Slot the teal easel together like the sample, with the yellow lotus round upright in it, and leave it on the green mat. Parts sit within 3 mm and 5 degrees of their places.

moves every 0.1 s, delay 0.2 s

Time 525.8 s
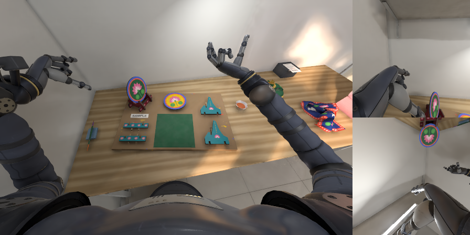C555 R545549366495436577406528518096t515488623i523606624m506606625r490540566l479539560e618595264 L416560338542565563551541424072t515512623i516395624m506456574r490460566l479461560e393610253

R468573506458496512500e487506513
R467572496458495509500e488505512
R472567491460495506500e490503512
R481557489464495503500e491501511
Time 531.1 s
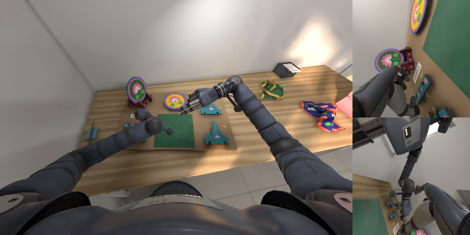C555 R514602332427568499446441439096t515488623i523606624m506606625r490540566l479539560e598600285 L449635336433574504498503400027t516482606i516424607m506456574r490460566l479461560e409610275

L484522501e486498490
L484521501
L487516501
L492509500
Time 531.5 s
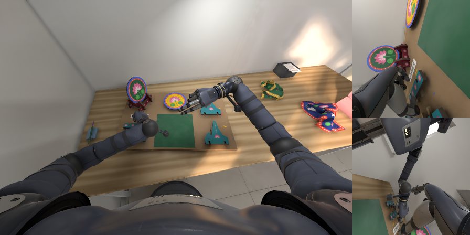C555 R514602332427568499446441439096t515488623i523606624m506606625r490540566l479539560e598600285 L443642336434575503498502400027t516482606i516424607m506456574r490460566l479461560e405610272

L496505500
L497504500
hold
L499500500
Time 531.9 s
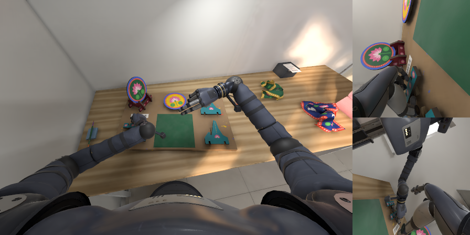C555 R514602332427568499446441439096t515488623i523606624m506606625r490540566l479539560e598600285 L440647336434575503498502400027t516482606i516424607m506456574r490460566l479461560e402609269

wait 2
Rt500504501i500493501m500496500 Lt501496500i501504500
Rt500512501i500485501m500488500 Lt501495500i501505500
Ri501486501m500488500
Rt500513500i501489500m500488500 Li500505500
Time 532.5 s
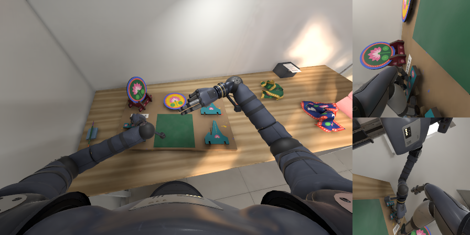C555 R514602332427568499446441439096t515489623i523604625m506606625r490540566l479539560e598600285 L440647336434575503498502400026t516481606i516425607m506456574r490460566l479461560e402609269

Rt500512500i500489500m500488500 Li500505500
Rt500513500i500489500m500488500
Rt500513500i500489500m500488500 Lt500497500i500505500
Rt500512500i500488500m500488500 Lt500496500
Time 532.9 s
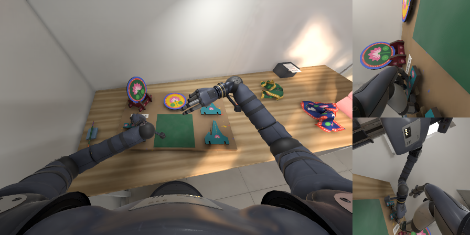C555 R514602332427568499446441439068t515505624i524586626m506590625r490540566l479539560e598600285 L440647336434575503498502400018t517477606i517431607m506456574r490460566l479461560e402609269

Rt500510500i500488500m500488500 Lt500501500i500501500
Rt500509500i500494500m500488500 Lt500498499i500502499m500500499r500500499l500500499
Rt500509500i500494500m500495500 Lt501495498i501505497m500500497r500500497l500500497
Rt500503500m500495500 Lt501493498i501506497l501500497
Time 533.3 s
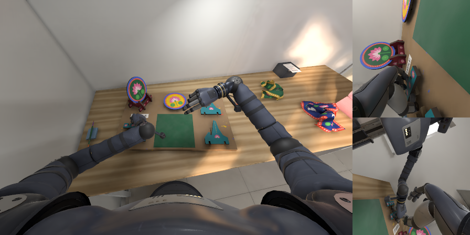C555 R514602332427568499446441439038t515519624i524571626m506574625r490540566l479539560e598600285 L440647336434575503498502400016t517476607i517434608m506456574r490460566l479461560e402609269

Rt500503500 Lm500500497r500500497
Rt500502499i500497499m500497499l500500499 Lt500493498i501508497m500500497r500500497l501499498
Rt500507499i499496499m500496499r500501498l500500498 Lm500500497l501500498
Rt500501500i500501500m501500500r500501500l500500499 L500496500t500494498m500500497r500500497l500500498
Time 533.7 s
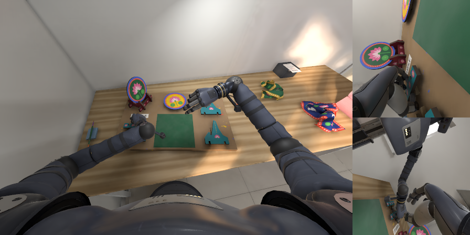C555 R514602332427568499446441439024t515526624i524565626m506566625r490540566l479539560e598600285 L440647336434575503498502400014t517474606i517434607m506456570r490460563l479461557e402609269

Rm500501501l500500501 L500491500m500500497r500500497l500500498
Rr500500501l500500501 L502481501502501500500
L506471503505501499500m500500497r499499498l500499498
L516464507511502497500
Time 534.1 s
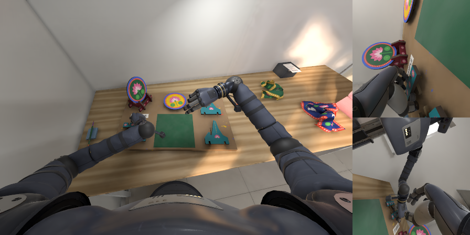C555 R514602332427568499446441439021t515529624i524565625m506565625r490541566l478539559e598600285 L440644336434575504498503400014t517474606i517434608m506456567r491460559l479460554e401609269

L527462510517504495500e508498512
L533463510521506493500m500499498r500499498l500499499
L536467509522507492500
L539472507522508491500
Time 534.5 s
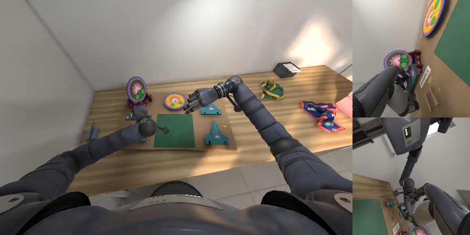C555 R514602332427568499446441439022t515528624i524566625m506565626r490540566l478539560e598600285 L448628340439576522494523403014t517474606i517434608m506456564r490459558l478459552e403608273

L542476504522510490500r500498499l500499499e511504503
L543484500521512489500e508505500
L542492497520513489500e507507496
L540501493518514489500e505508492
